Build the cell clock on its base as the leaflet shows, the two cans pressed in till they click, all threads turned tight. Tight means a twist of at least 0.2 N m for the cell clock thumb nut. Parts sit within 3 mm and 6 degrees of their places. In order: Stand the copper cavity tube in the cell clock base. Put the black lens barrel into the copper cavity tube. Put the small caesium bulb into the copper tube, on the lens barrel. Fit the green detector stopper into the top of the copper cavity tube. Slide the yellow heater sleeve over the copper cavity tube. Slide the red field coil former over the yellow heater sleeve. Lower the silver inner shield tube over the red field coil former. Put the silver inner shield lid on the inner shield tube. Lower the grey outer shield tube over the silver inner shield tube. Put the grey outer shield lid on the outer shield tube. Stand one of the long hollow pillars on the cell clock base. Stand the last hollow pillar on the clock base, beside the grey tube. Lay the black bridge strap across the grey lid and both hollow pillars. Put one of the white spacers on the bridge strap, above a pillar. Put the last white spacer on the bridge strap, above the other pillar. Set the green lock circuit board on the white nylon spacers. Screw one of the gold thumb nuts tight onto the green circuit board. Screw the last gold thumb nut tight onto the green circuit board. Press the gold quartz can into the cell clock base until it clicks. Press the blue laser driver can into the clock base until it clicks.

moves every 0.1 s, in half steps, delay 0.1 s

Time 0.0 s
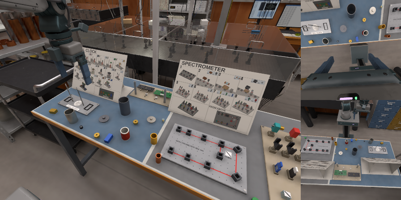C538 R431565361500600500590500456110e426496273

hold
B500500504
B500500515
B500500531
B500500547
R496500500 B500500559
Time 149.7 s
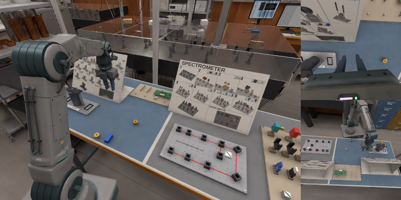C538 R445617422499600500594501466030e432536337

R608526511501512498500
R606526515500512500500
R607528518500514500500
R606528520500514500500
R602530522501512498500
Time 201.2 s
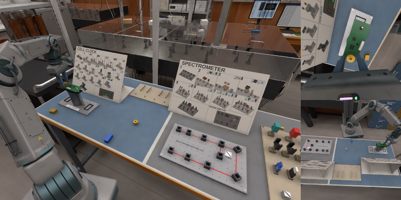C538 R372612429499600500515500401037e386547342

R500500500500390500500e516494503
R502500501500392500500
R500500500500392500500
R500498500502392501500
R502500501502392501500
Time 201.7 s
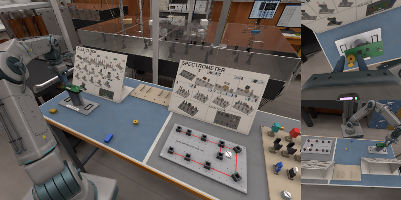C538 R372612429500600500590500456037e392546343

R500500500500390500500
R500500500500390500500
R500498500500392500500
R501498498500392500500
R500500500500392500500e512500503
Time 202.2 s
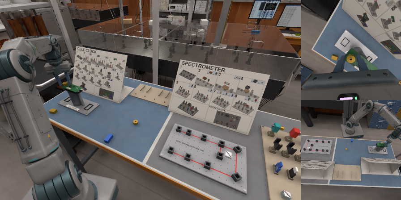C538 R372612429500600500592500540037e396545345

R500502500500392500500
R500500500500390500500
R500500500500390500500
R503500499502392501500
R501500498502392501500
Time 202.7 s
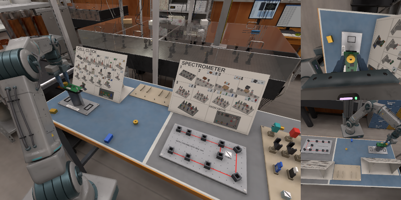C538 R372612429500600499510501599037e401544346

R500498500500392500500
R499500502500398500500
R500500500500434500500
R501500498500472500500
hold
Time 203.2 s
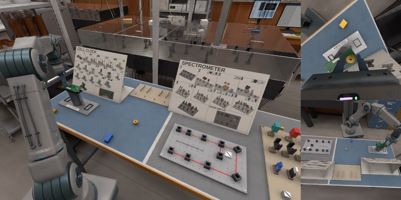C538 R372612429500600500439500580037e405544348

hold
R502500501500514500479
R502498501500530500500
R502500501500562500500
R502500501500594500500e479500492
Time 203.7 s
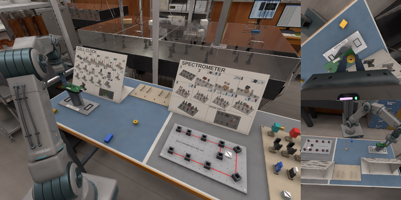C538 R372612429500600500449500586024e404544347

R502500501500612500500
R502500501500616500500
R500500500500616500500
R500500500500616500500
R500500500498616499500
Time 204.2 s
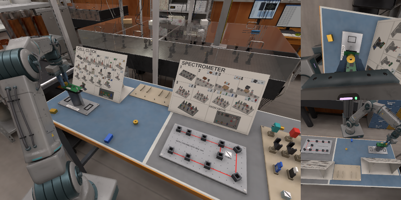C538 R372612429500600500543500590024e399544345

R500500500498614499500
R500500500500614500500e477504493
R500500500500616500500
R500500500500616500500
R500500500500616500500
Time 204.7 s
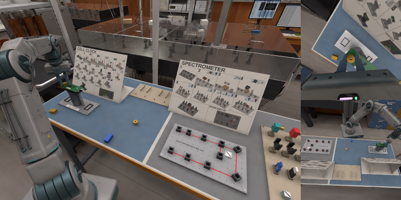C538 R372612429500600500598500521024e395545344

R500500500500616500500
R500500500500614500500e476508495
R500500500497614501500
R500500500497616501500
R500500500498616499500
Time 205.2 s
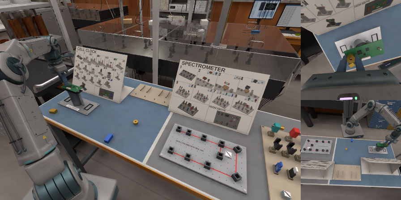C538 R372612429500600500570500428024e389547343

R500500500498612499500
R500500500498602499500e473510496
R500500500500588500500
R500500500500568500500
R500500500500552500500
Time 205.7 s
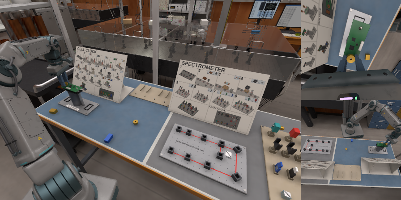C538 R372612429500600500486500401024e384549342

R500500500500534500500
R500500500498518499500
R500500500498510499500
R500500500500508500500
R500500500500508500500
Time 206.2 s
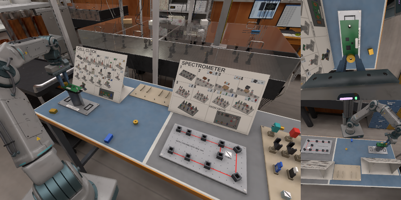C538 R372612429500600500460500408026e382550342

R502500501500508500500
hold
hold
hold
hold
R500500500500502500511
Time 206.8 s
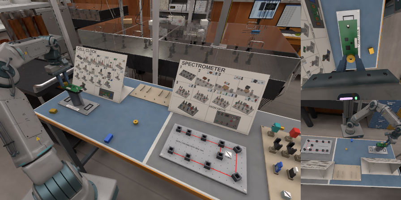C538 R372612429500600500457500410026e382550342

hold
hold
hold
R500490500
R501472498
R512460494500496500500
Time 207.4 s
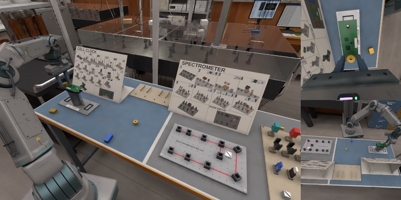C538 R372612430500600500456500410037e382550342

R528460487500486500500
R553476477500472500500
R578500466500456500500
R593520458500444500506
R598528456500438500500
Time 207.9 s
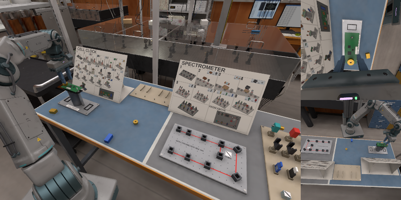C538 R381605425500600500474500404037e388544337

R597530455500434500500e553466463
R596532457500434500500
R593532458500434500500
R592530460500432500500
R590528461500432500500
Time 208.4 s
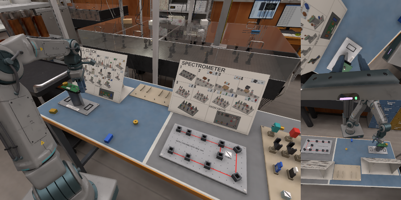C538 R408614413500600500535500406043e405534327

R588528460500432500500
R587528462500434500500
R588528460501434498500
R588530460501434498500
R588530460500432500500
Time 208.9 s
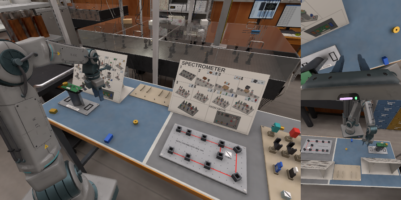C538 R431621403500600500582500442043e416531322

R590530461500432500500
R592530460500432500500
R594532456501434498500
R596534457501434498500
R596536457500436500500
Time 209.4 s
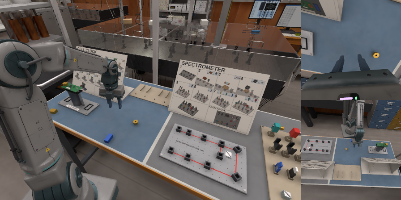C538 R455629393500600500600500498043e423531321

R595536459500440500500
R581534465501452498500
R559528473501466498500
R535520483500480500500
hold
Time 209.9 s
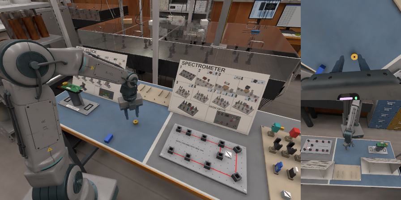C538 R474638384500600500592500539043e428532326

hold
hold
hold
R505514498
R506528496501500498500e497508521
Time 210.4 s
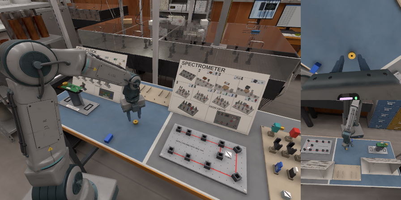C538 R475638384499600500591500540043e428532327

R506536496
R500532500
R501522498
hold
R500500500
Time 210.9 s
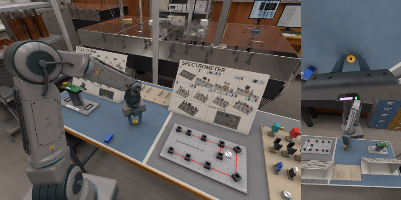C538 R476646383500600500591500540043e428534332

R500498500500500500474
hold
R500500500
hold
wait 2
R499482502500498500500
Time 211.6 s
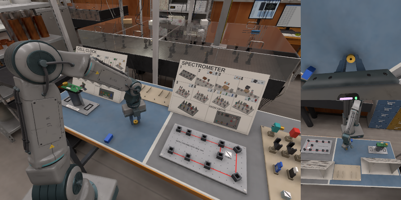C538 R476646383500600500591500540026e428534332

R494462504500496500500
R471446510500484500500
R444444520500468500500
R421446531500450500500
R410450535500440500500
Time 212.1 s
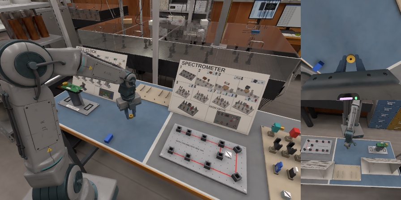C538 R469635386500600500584499554026e426532324

R406454535500434500500
R406460535499432502500
R410464535499432502500
R412466536500432500500
R415466535500432500500
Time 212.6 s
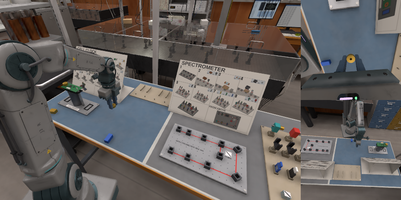C538 R443623396500600500534500594026e423530317

R416466533500432500500
R416468533499432502500
R416468533502432501500
R413468534502432501500
R413466534500432500500
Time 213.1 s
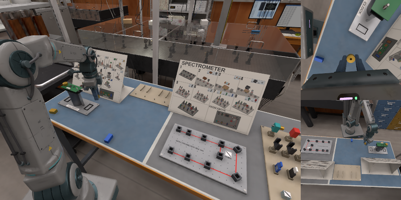C538 R423616404500600500480500598026e420530319

R410466535499432502500
R408466536499432502500
R405466537500434500500e468514534
R407468537500440500500e466514535
R424482528500454500500e472514531
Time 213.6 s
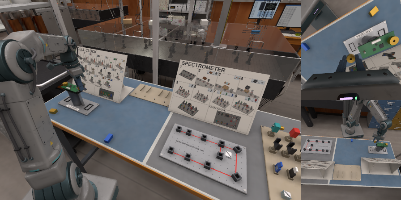C538 R397606414500600499425501566026e412533328

R451498519499470502500
R478506509
R494502504502496501500
hold
hold
